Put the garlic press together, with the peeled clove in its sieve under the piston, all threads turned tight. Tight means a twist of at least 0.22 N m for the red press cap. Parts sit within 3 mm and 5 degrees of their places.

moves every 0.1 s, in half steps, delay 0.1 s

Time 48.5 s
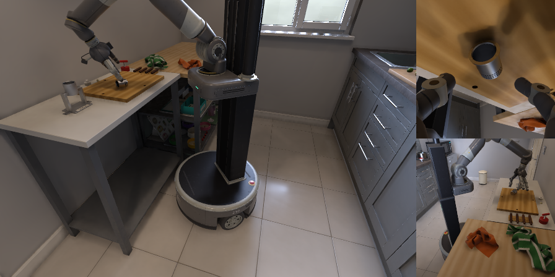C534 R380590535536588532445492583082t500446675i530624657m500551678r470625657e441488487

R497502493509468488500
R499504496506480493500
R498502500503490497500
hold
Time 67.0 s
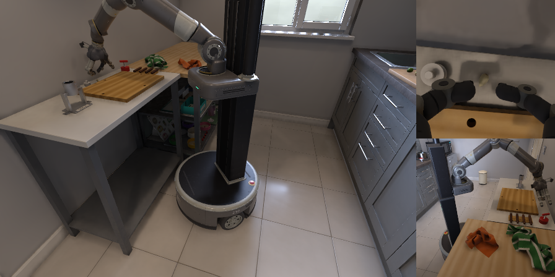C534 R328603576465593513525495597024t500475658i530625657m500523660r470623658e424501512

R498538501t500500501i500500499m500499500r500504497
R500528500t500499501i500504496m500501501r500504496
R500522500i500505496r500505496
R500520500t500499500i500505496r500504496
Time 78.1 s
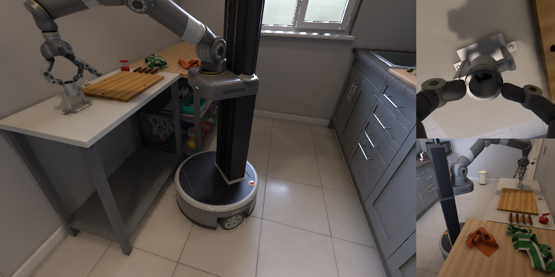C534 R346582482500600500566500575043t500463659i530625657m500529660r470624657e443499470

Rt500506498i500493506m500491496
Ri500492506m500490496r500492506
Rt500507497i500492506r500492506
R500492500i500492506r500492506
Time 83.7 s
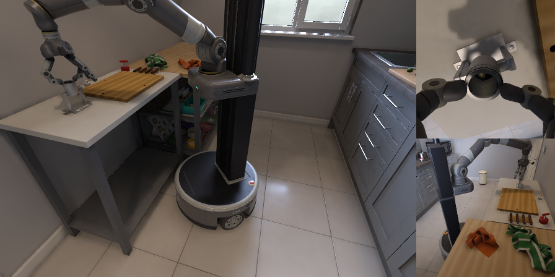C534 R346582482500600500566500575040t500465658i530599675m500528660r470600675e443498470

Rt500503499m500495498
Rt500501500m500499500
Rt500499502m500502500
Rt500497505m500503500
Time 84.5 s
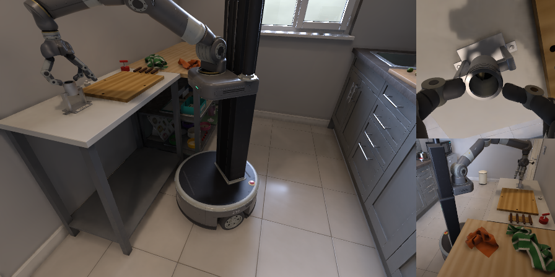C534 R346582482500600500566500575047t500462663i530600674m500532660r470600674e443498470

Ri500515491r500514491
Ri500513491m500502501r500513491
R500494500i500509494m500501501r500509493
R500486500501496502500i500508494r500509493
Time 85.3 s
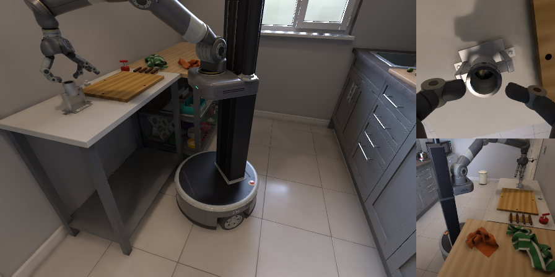C534 R345579482491599506554500584050t500463660i530621660m500535661r470623658e449494467

R500496500515464526500
R500496498512464527500i500505496
R502496500512464527500
R501498502510466529500i500504497
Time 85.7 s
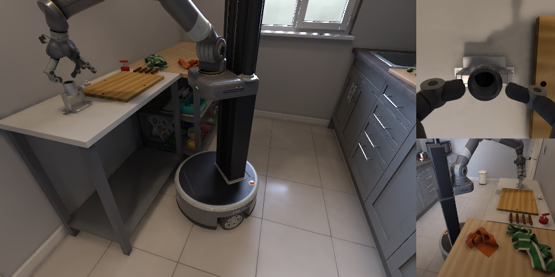C534 R345578482468594510528499596050t500462660i530624658m500535661r470624657e462486465

R501500502506466528500i500501499
R500500502504468526500
R500502502503474521500
R500504500500482516500
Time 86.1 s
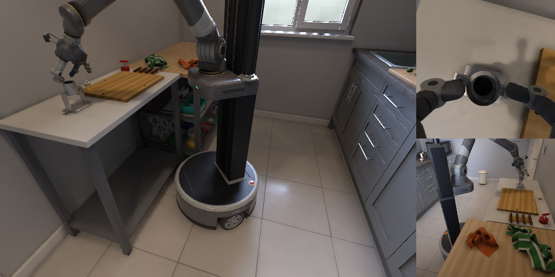C534 R344578482449586504504498600050t500462660i530623658m500535661r470624657e469477472

R500502500500490510500
Ri500502498
R500500500
hold
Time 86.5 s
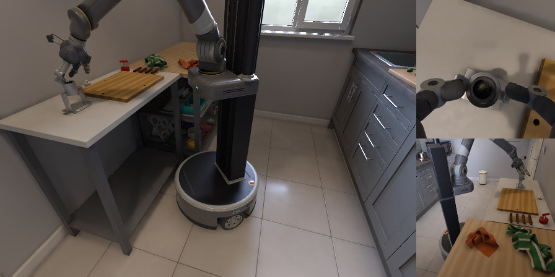C534 R344578482445584501500499600050t500462660i530623659m500535661r470624657e470475475

hold
R500498500499508494500t500505498i500502498m500495498
R500496498499516487500
R501498496498526481500m500496499
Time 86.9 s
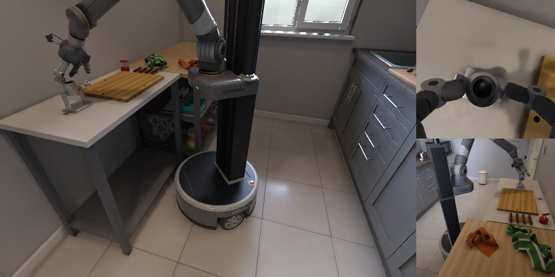C534 R345578482449586504506499600044t500465659i530622659m500532660r470624657e469477471

R499498498498534475500m500496500
R498500500494536472500t500504500
R498502500492538472500t500504499i500502498m500498499
R500504502490540471500t500503500i500503497m500499500
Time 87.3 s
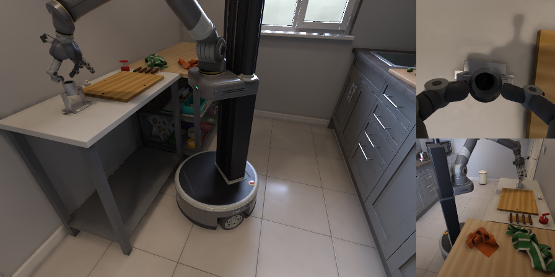C534 R345578482470595511533499594037t500469658i530622660m500529660r470624657e461488463

R500504502486540472500i500502498m500497499r500499501
R498506501484540474500t500503499i500499501m500493498r500493506
R499506504484538474500t500500499i500503497m500499500r500501500
R500508502485532478500t500499500i500505496m500502501
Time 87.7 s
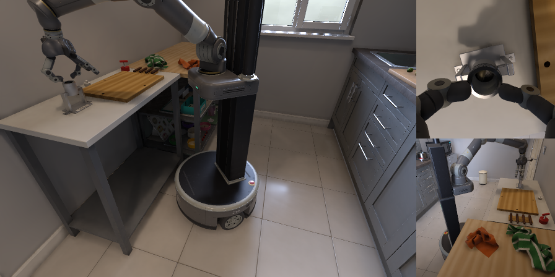C534 R346579482493600506560499580030t500471657i530620661m500524659r470621660e448496467

R500508502487524487500t500499501
R500510500491512494500
R500514500497504497500
hold
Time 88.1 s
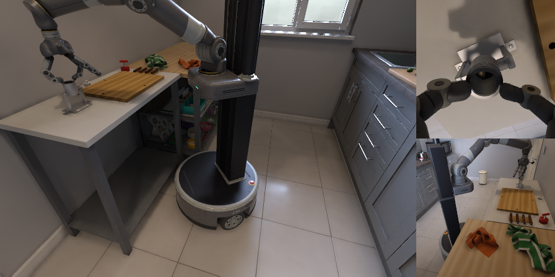C534 R346581482500600500569500572034t500470658i530625657m500528660r470624657e443499469

hold
R501502502t500495501m500504501
R502500500t500492501m500508501
R500498500t500491501m500509501
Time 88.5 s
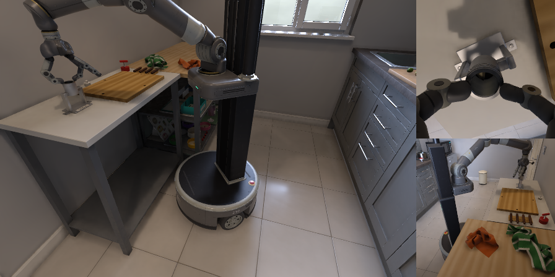C534 R346581482500600500569500572039t500468658i530625657m500530660r470624657e443499469

Rt500492500m500506500
R500504502t500495500m500501500
R500506502t500500499
R500504500t500502500
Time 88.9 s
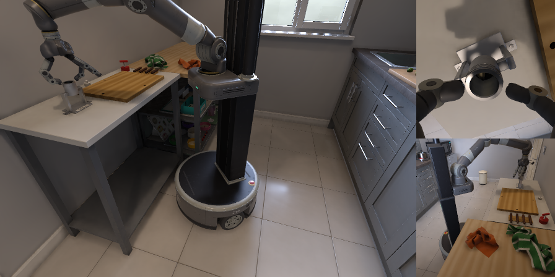C534 R346582482500600500569500572051t500461658i530625657m500535660r470624657e443499469

Rm500499500
Rt500502500
hold
Rt500504500m500496500
Rt500505500m500495500
Rt500504500m500495500
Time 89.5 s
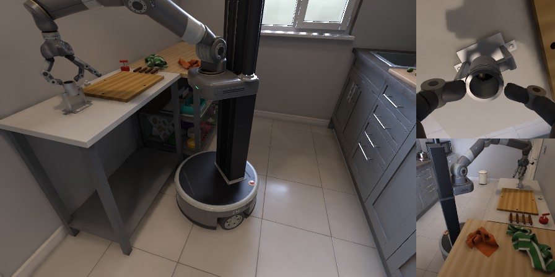C534 R346582482500600500569500572044t500465658i530625657m500532660r470624657e443499469

Rt500498501m500495500
Rt500498500m500499499
Rt500501500i500497502m500495498r500498502
Rt500504499i500493506m500492497r500493506
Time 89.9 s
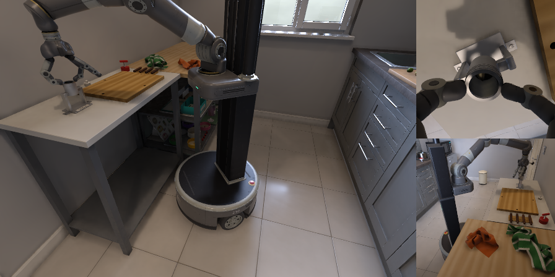C534 R346582482500600500569500572043t500464659i530624657m500530660r470624657e443499469

Rt500506498i500493506m500490496r500493506
Ri500492506r500492506
Rt500506497i500492506r500492506
R500496500i500492506r500492506
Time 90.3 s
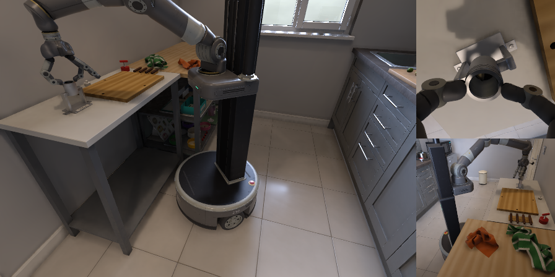C534 R346582482500600500569500572042t500464659i530615665m500530660r470615664e443499469

R500484500i500492505r500492505
R500470500i500492505r500492505
R500462500i500492505r500492505
R500464500i500492505r500492505
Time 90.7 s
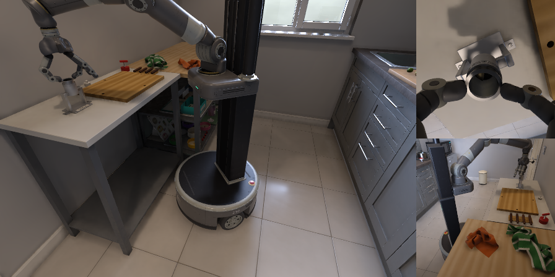C534 R346577482500600500569500572041t500464658i530606671m500528660r470606671e443497470

R500466500i500492504r500492504
R500466500
R500468500
R501472502498500501500i500496502r500496502
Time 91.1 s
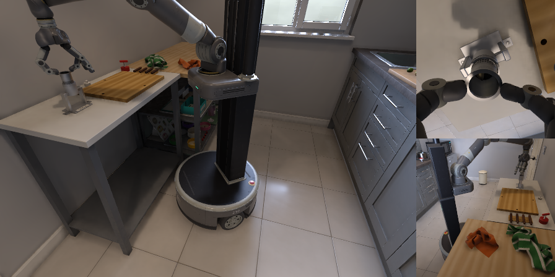C534 R346569482500600501569499572041t500464658i530598675m500528660r470598675e444495472

R504482507488498509500
R512494511479498520500e544454506
R515498514474500525500
R514498511479502522500
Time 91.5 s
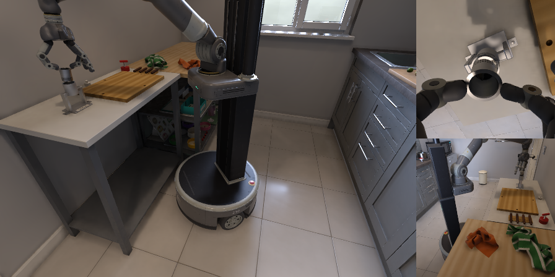C534 R347567483488598486567519571041t500464658i530594677m500528660r470595677e452486474

R501500504497502503500
R492500492516500483500
R483502484526500475500
R487502485526500477500
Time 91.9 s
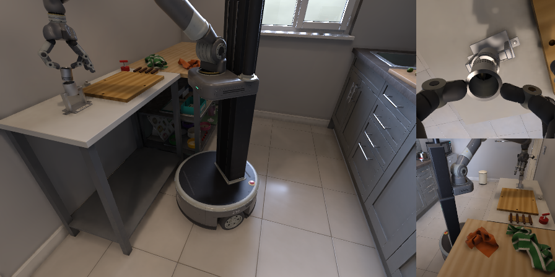C534 R346567483494600493569509572041t500464658i530594677m500528660r470594677e448490473

R494502492516500485500
hold
hold
hold
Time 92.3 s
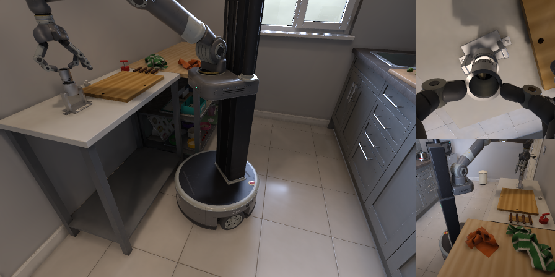C534 R346567482501600501569499572041t500464658i530594677m500528660r470594677e444495472

R505498505487500511500
R511498513477500521500
R516494518476500525500
R511498513479500520500
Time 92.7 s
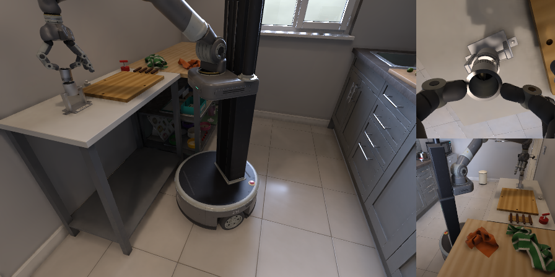C534 R347567484488598487568518571041t500464658i530594677m500528660r470594677e452486475

R502502500497500503500
R492500490516500485500
R486500482524500477500
R487502487524500477500
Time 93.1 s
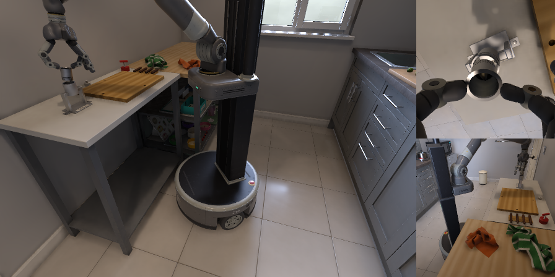C534 R347567482494600493569509572041t500464658i530594677m500528660r470594677e448490473

R493500494516500485500
hold
R500500500
hold
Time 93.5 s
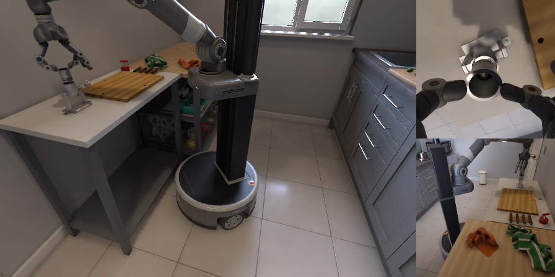C534 R346567482501600500569499572041t500464658i530594677m500528660r470594677e444495473

R500502500
R502506500
R500512500
R500514500
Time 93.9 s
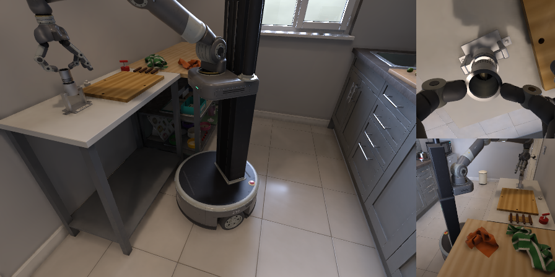C534 R346569482501600500569500572041t500464658i530594677m500528660r470594677e444495473

R500512500
R500504498500500502500
R500500500
hold
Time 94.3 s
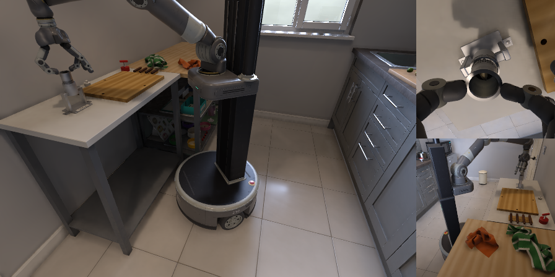C534 R346570482500600500569500572041t500464658i530594677m500528660r470594677e444495472

hold
R500510500
R500522500
R500528498
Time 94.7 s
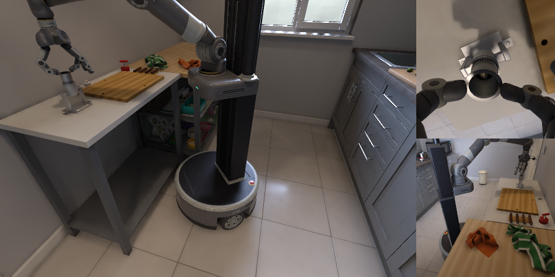C534 R346573482500600500569500572041t500464658i530594677m500528660r470594677e444496472

R500528500
R500528500
R500528500
R500520500
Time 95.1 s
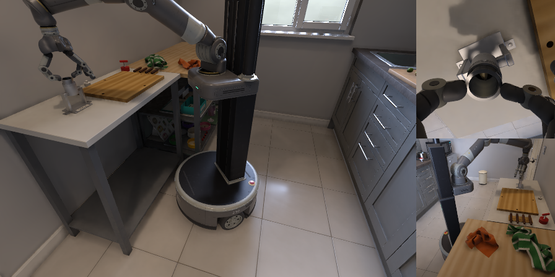C534 R346579482500600500569500572041t500464658i530594677m500529660r470594677e443498470

R500512500
R500508500
R500506500
hold
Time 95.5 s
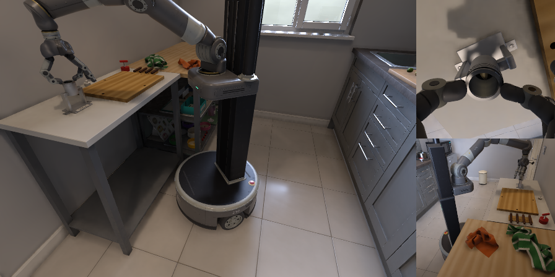C534 R346582482500600500569500572041t500464658i530594677m500529660r470594677e443498470

R500500500
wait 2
R500500500t500503499m500495498
Rt500501500m500499500
Rt500499502m500502500
Rt500497505m500503500
Rm500503500
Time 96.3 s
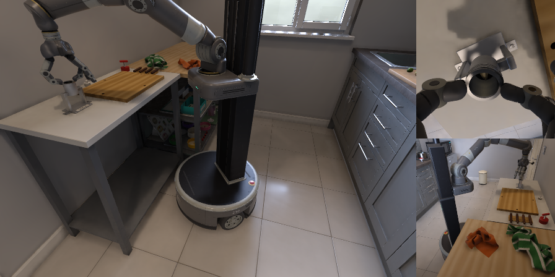C534 R346582482500600500569500572044t500463661i530594677m500530660r470594677e443498470

Rt500499500i500511494m500505501r500511494
Rt500501497i500517491r500517491
Rt500501497i500517490m500504501r500517490
R500496500i500516489m500502501r500516489
R500486500502498500500i500514489r500514489
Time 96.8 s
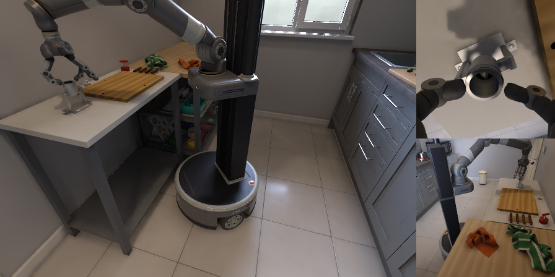C534 R346582482500600500569500572048t500463660i530610668m500535661r470610668e443498470

R500482500505492505500i500512491r500511491
R500488500509486512500r500507494
R500494498514480518500r500504497
R500496498518476521500
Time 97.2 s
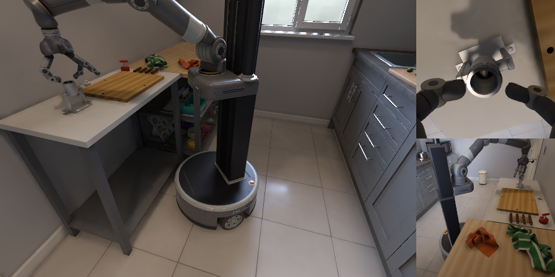C534 R345579482493600505563500578049t500463659i530624657m500535661r470623658e449495467

R500494500519474523500
R502496499517472524500
R502498499515472526500
R502498500514474528500
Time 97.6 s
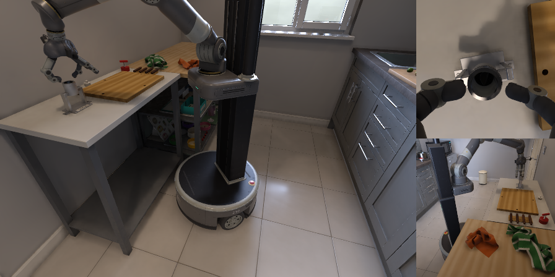C534 R345578482474595514545499589049t500463659i530624657m500535661r470625657e461490461

R500498502512474527500i500500499e554478488
R500500502511476525500
R501502502508480520500i500501499
R502504500505486515500i500505496
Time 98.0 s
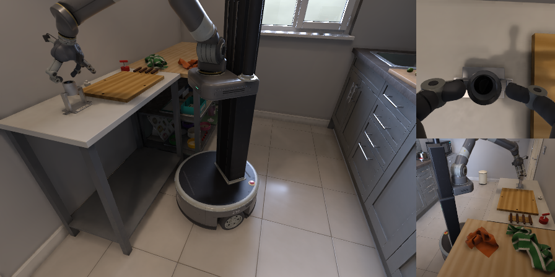C534 R345578482453587515527499596049t500463659i530621660m500535661r470625657e471484461

R500504500502494509500i500505496
R500502498501498504500
R500500500
hold
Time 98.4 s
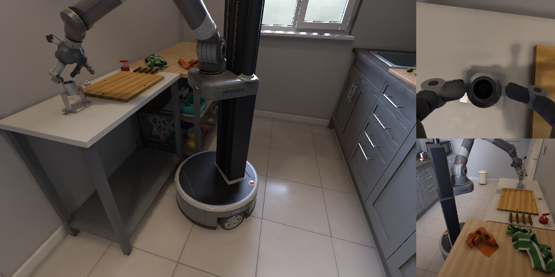C534 R345578482447584513523499597049t500463659i530624657m500535661r470625657e472483462

hold
R500480500t500508499i500501499m500492499
R500462502t500501500m500498500
R497466512t500502499i500499501m500496498r500496503
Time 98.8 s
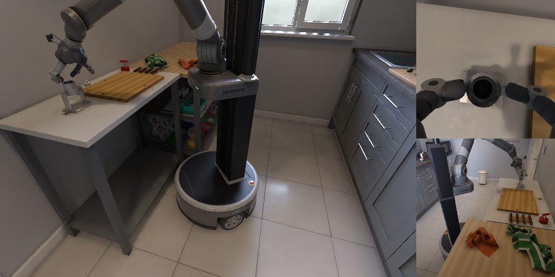C534 R345575482447584513523499597043t500466659i530623658m500532661r470625657e473482462

R490482524t500504499i500502498m500496499r500500499
R482494549501498502500t500507499i500502498m500494499r500501499
R477504571503500507500
R474512586503500507500t500500499m500499500
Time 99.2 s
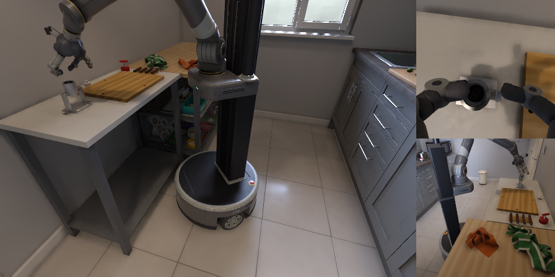C534 R342572490446583514522498597034t500470658i530623659m500527660r470624657e470480467

R471514592503500507500t500501499i500501499m500497499r500498502
R470516596503500507500t500501500i500502498m500498500r500500501
R470518596504500507500t500500499m500497499r500499501
R470520594504500507500t500503499i500499500m500494498r500495504
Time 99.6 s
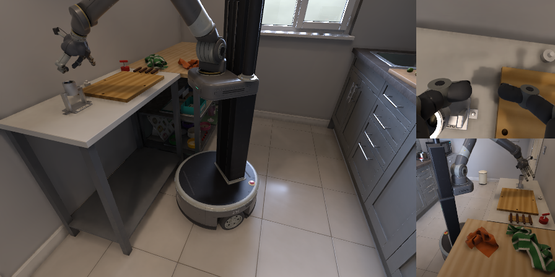C534 R335575511442580516522497597030t500471658i530622660m500525659r470625657e460478478

R471520592503498507500t500501500i500503497m500499500r500499500
R470522594503498507500t500503499i500502498m500496499r500501499
R470524594503500507500t500501501i500503497m500503502r500507494
R472526586503500507500i500503497
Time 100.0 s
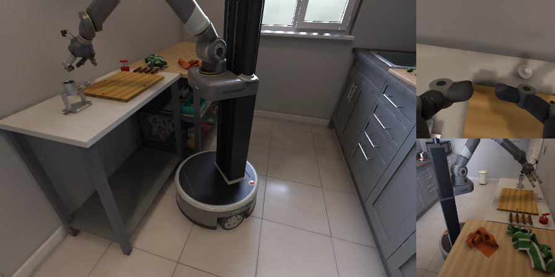C534 R328580532438576518522495597025t500473657i530619662m500521659r470618662e450478494

R473526580503500507500i500503497r500505496
R475528574503500507500i500507494r500502498
R477532571503500507500r500501499
R481534557503498505500
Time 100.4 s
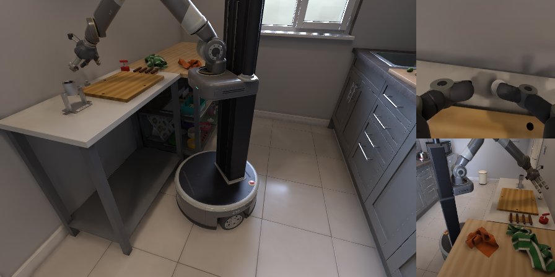C534 R322586550435573520522494597028t500473658i530619662m500524660r470624658e443480511

R488532536501498504500i500504496
R494524517
Ri500503497
Ri500503497
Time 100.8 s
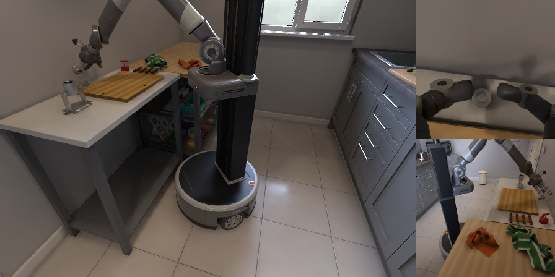C534 R320592558433571520522493597028t500473658i530621660m500524660r470625657e440482521

hold
hold
R500528500
R500554500i500503497
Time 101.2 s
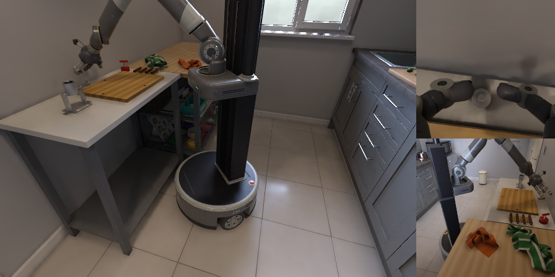C534 R320593557433571520522493597028t500473658i530621660m500524660r470625657e439482523

R502558500e483520556
R502546500e486518552
R502534499i500503497e489518539
R499526498e492514527
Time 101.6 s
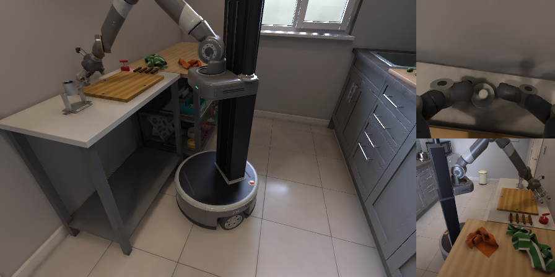C534 R320605557433571520522493597028t500473658i530620661m500524660r470625657e436487533

R500514500i500503497e496508516
Ri500503497e501502506
Ri500503497
Ri500503497
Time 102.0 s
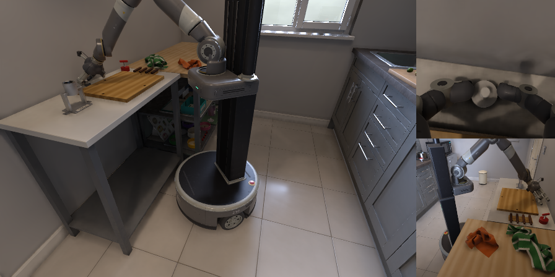C534 R320607557433571520522494597028t500473658i530617663m500524660r470625657e436488535

Rt500504500i500507493m500496500
Rt500505500m500495500
Rm500495500
Rt500503500m500495500
Rt500503500m500495500
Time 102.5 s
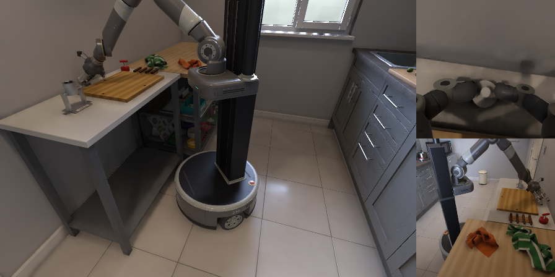C534 R320607557433571520522494597019t500478658i530619662m500520660r470625657e436488535

Rt500503500m500495500
Rt500503500m500495500
Rt500504500m500499500
Rt500504500
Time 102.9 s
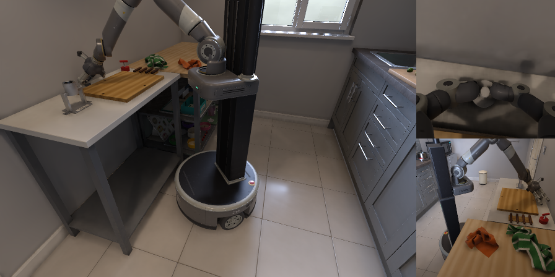C534 R320607557433571520522494597011t500481658i530619662m500515660r470625657e436488535

Rt500500499m500498499
Rt500500499i500503497m500493497r500497503
Rt500501498i500498501m500492496r500493506
R500498500i500495504r500493506
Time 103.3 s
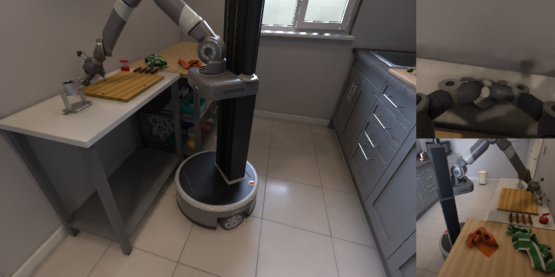C534 R320607557433571520522494597009t500481658i530618663m500514660r470623658e436488535

R500480498i500496503m500496498r500492506
R501458494500496500500t500502499i500501500m500498499r500493505
R510442476500488500500i500503497
R516438457500482500500i500505496r500495503
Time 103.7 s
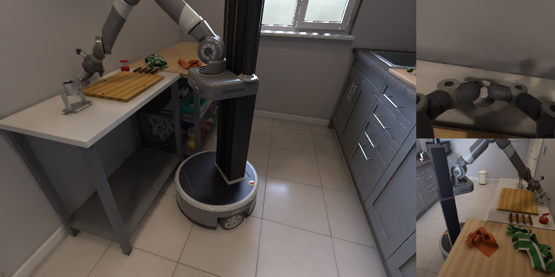C534 R320601556432571518519494598009t500481657i530612668m500513660r470614666e440483532

R520438439500478500500i500501499m500497499
R525444426500476500500i500496502r500497502
R526448422500476500500i500495503m500496498r500497502
R525452418500476498500t500503499i500494504m500495498r500495503
